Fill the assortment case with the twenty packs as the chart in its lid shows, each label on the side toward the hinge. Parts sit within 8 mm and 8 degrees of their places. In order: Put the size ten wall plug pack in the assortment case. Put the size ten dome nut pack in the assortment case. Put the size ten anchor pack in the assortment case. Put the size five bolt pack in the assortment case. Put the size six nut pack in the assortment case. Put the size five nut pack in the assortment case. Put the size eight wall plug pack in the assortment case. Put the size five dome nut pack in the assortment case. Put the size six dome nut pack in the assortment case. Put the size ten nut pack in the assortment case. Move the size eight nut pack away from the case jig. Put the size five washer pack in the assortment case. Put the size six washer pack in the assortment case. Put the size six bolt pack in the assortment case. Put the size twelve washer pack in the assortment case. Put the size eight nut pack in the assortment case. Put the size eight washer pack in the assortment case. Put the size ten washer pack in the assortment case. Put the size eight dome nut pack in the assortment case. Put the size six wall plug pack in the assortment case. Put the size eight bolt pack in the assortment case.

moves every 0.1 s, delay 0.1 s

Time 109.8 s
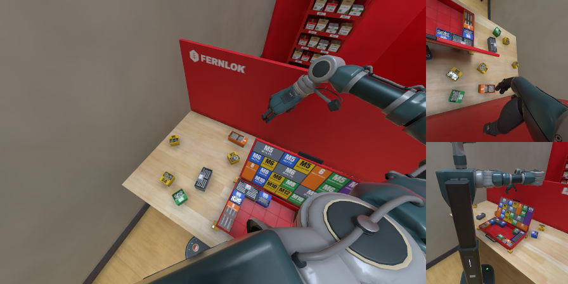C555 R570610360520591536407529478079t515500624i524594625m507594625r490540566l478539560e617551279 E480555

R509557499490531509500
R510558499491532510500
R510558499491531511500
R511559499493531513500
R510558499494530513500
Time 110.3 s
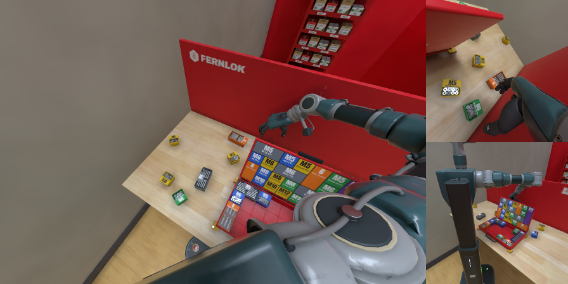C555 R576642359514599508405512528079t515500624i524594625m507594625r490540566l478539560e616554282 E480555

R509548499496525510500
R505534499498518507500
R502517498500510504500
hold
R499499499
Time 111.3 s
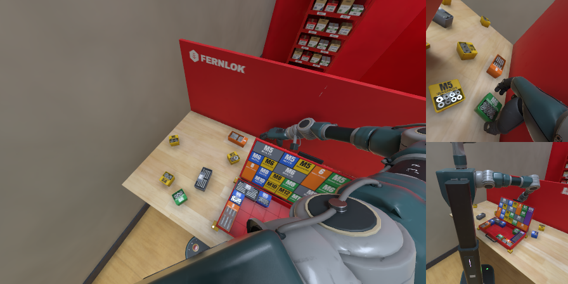C555 R579664359501600500419501558068t515505624i524588625m507588625r490540566l478539560e613561286 E480555

R500510499t500511500i500488500m500488500
Rt500510500i500502500m500488500
Rt500502500i500499500m500501500
Rt500510499i499495499m500500499r500500497l501501498
R499500498t501517498i499490499m499495498
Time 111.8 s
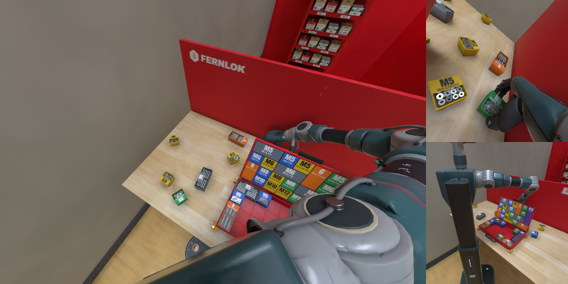C555 R580667359501600500419501558052t515512625i524581625m507578626r490540566l478539560e612564288 E480555

Rm499493498r500500497l501500497
Rt501519497i499488499m500490498r500500497l501500497
hold
R499500499r500500497l500500498
Rr500500497l500500498
R499497499
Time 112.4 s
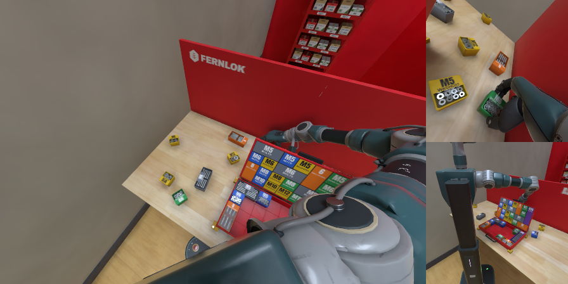C555 R580668359502600500419501558049t515514624i524579625m507577625r490540561l479540555e612564287 E480555

R499485499t502520497r500501497l500501498
R499470499
R499453499
R497444498r500501499l500501499
R487443494
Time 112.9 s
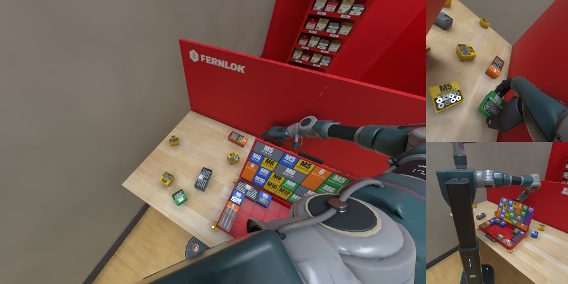C555 R579656358502600500419501558049t515514625i524579625m507577625r490541557l478540552e615558283 E480555

R476447491
R469450489r500501499l500501499
R467451488e505491486
R466452487e504495488
R466452487
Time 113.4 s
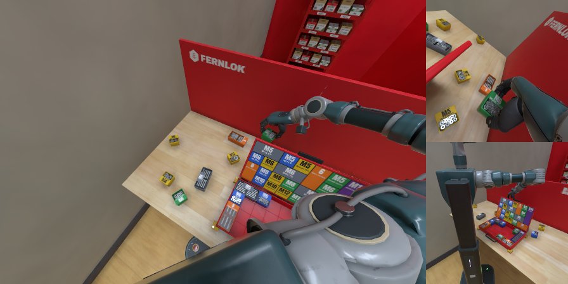C555 R568628355502600501419501558049t515514625i524579625m507577625r490542556l478542551e619548274 E480555

R465452487500500501500
R466453486
R466452487
R466452487
R466452487
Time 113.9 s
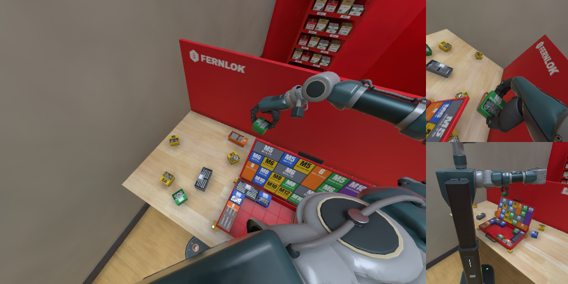C555 R550603348501600501419500558049t515514625i524579625m507577625r490542556l478542551e619547271 E480555

R468456487
R476475490
R484496493
hold
hold
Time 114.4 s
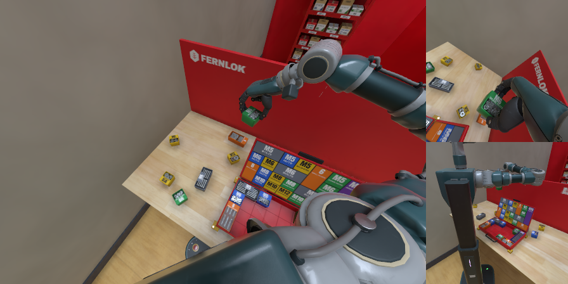C555 R536587344500600500419500558049t515514625i524579625m507577625r490542556l478542551e618550278 E480555

R499500498
hold
B500500499
B498499494
B495496485
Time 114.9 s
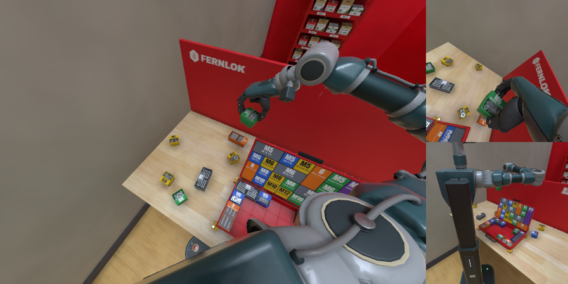C555 R535588343500600500419500558049t515514625i524579625m507577625r490542556l478542551e617550278 E480555

B491493474
R502498497 B487490463
B483488453
B480487445
B477485437
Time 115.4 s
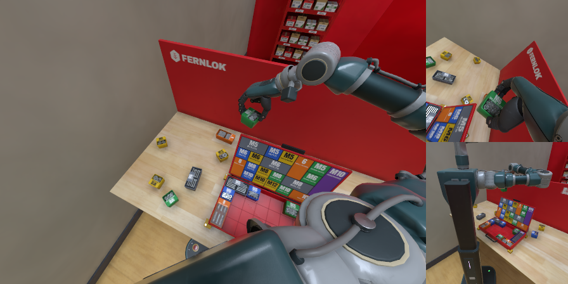C555 R536588343500600500419500558049t515514625i524579625m507577625r490542556l478542551e618549277 E480555

B475484431
B473482426
B471482422
B470481419
B471481419
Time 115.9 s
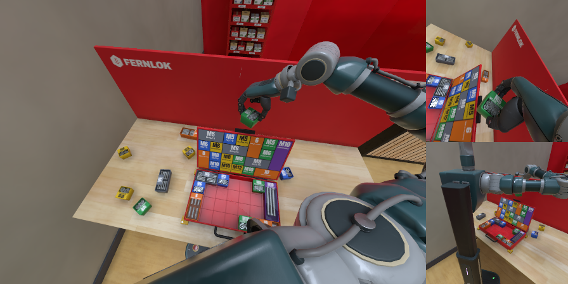C555 R535588343500600500419500558049t515514625i524579625m507577625r490542556l478542551e618550277 E480555

B472481421
B472482423
B473483427
B475484432
B478486439
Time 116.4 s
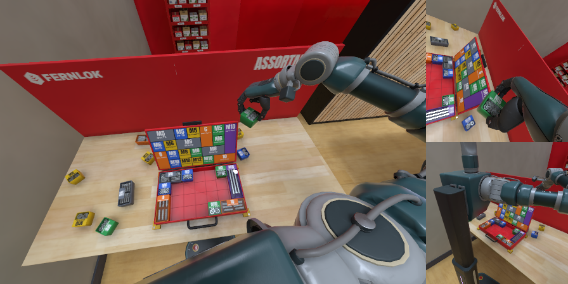C555 R535588343500600500419500558049t515514625i524579625m507577625r490542556l478542551e617550278 E480555

B481488447
B485489457
B489491467
B492494477
B496497487
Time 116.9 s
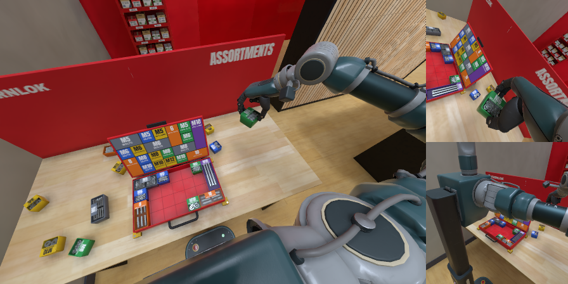C555 R535588343500600500419500558049t515514625i524579625m507577625r490542556l478542551e617550279 E480555

hold
hold
hold
hold
hold
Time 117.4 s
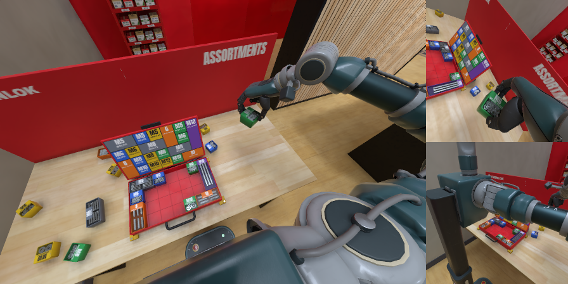C555 R535588343500600500419500558049t515514625i524579625m507577625r490542556l478542551e617550278 E480555

hold
hold
hold
R490509493
R480521487
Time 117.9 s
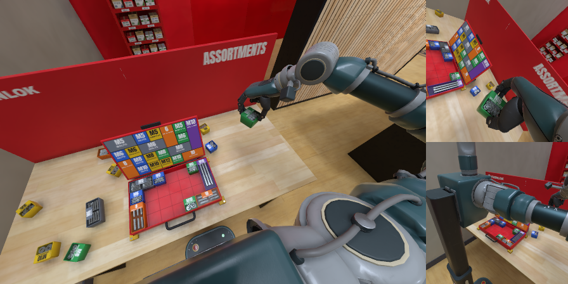C555 R535588343500600500419500558049t515514625i524579625m507577625r490542556l478542551e617550278 E480555

R470532482
R464537479
R462540477
R462540477501501500500t503520497m499492498r499501500
R463541477503504502500
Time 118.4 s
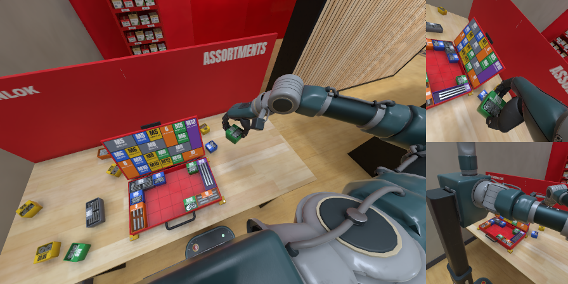C555 R520605335500600500419500558049t515514625i524579625m507577625r490542556l478542551e614555286 E480555

R463541476505508504500
R463540475507511506500
R463540476508513506500
R463540476508514506500
R462540477509515506500e462565506
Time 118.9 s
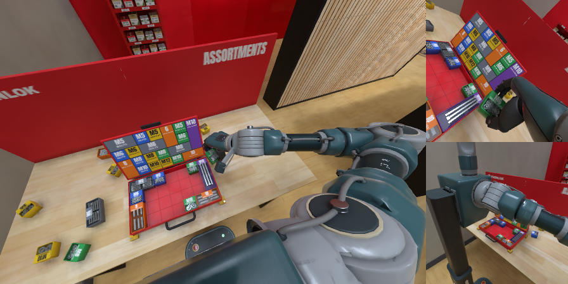C555 R501628323495599509429490569049t516514625i523579626m506577625r489543556l478542551e603575298 E480555

R463541477510515505500e457567498
R464540477509514505500e456564488
R472534481508512503500e464550484
R482526487506509502500e475533485
R491514494t500520497i500489499
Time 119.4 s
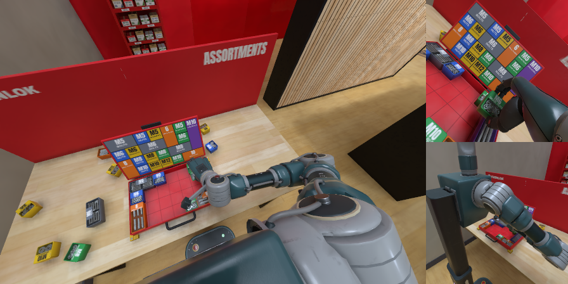C555 R482649312490596526449473582049t516514625i523579626m506576625r489543556l478542551e582608296 E480555

hold
hold
hold
hold
hold
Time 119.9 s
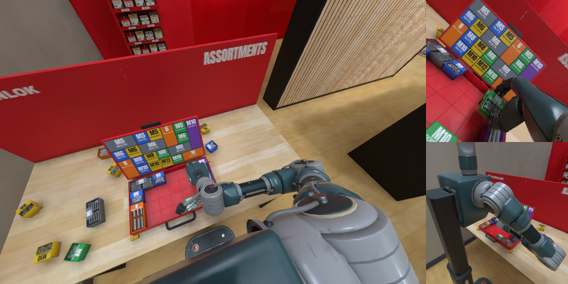C555 R480653311490595529452470583049t514514625i524579626m506577625r489543556l478542551e578612294 E480555

R499507500500501500500
R499515501
R500521501
R500522501
R501520501
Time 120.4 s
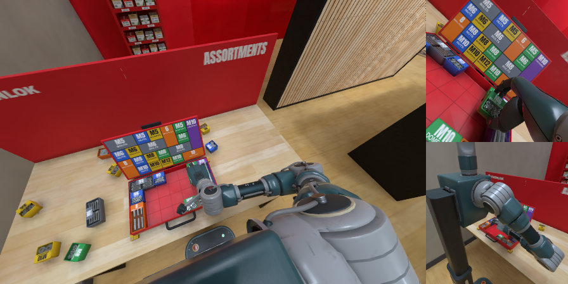C555 R480660312491595529453470583049t514514625i524579626m506577625r489543556l478542551e578613292 E480555

R502515502e502498500
R502509502
R501505501t503520496
hold
hold
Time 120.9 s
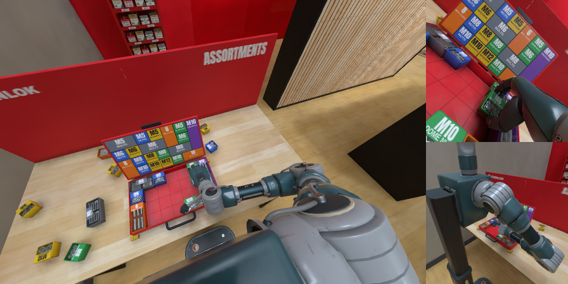C555 R481666313490595529453470583049t515514624i524579626m506577625r489543556l478542551e579613291 E480555

hold
R499499500t501510499i499495499m500496499
R499499501t499500500i500499500m500499500
R498499501t500499500i500501500m500501500
R498499501t500499500i500502500m500502500
R498498503t500499500i500503500m500503500
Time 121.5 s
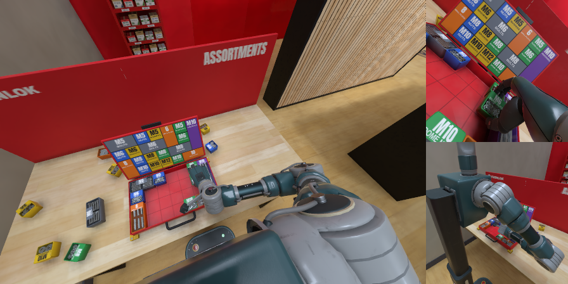C555 R481666314490595529453470583052t515511624i524580626m506577625r489543556l478542551e579613292 E480555

R497498505t500498500i500503500m500503500
R497498507t500493500i500507500m500509500r500498503l501498502
R497499507t500490500i500509500m500512500r501497504l500499502
R497499506t500492500m500509500r500498506l500499504
R497499504t500495500r500500504l500499503
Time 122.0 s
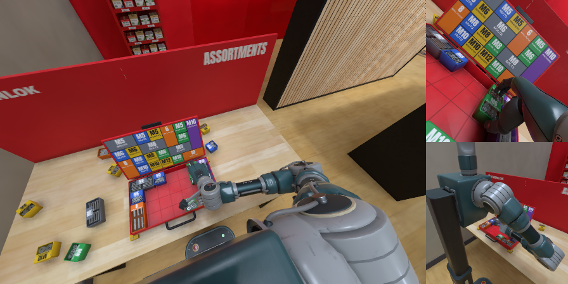C555 R480665317490595529453470583069t515504624i524588626m506587625r490541559l478541552e578613293 E480555

Rr500500503l501498504
R499497499r500500502l501499503
R500491497t500501500r500500502l501499503
R502485497500499500500t500502500r500500502
R507482505498494499500t500503500r500500502l500500502
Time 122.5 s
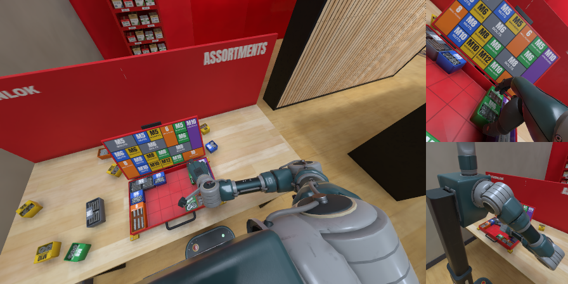C555 R479664318490595529453470583078t515499624i524591626m506591625r490540564l479539558e578612294 E480555

R513480515496488497500
R521480523493479494500e534447523
R529483525492473492500e539434521
R534484522493471492500
R536486516494472493500
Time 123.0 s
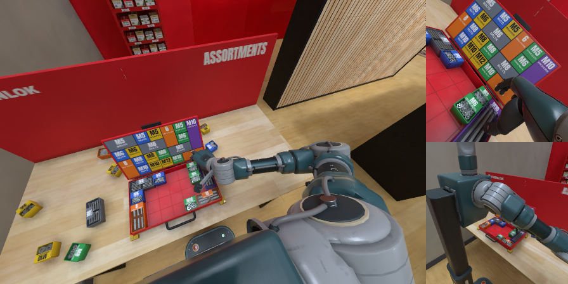C555 R488654327492598517430482569075t515501624i524591626m506591625r490540566l478539560e591592302 E480555

R532490515495477495500
R527495516497484496500
R524499517498487497500
R523501517498488497500
R519503520498488497500
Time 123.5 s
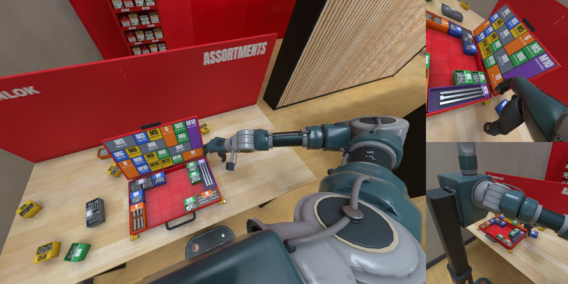C555 R505650336496600508408494539075t515501624i524591626m506591625r490540566l478539560e601570303 E480555

R514505522499488496500
R510506524499489497500
R510507525498488497500
R501510533497483496500e478514518
R488514542495476496500e459527529
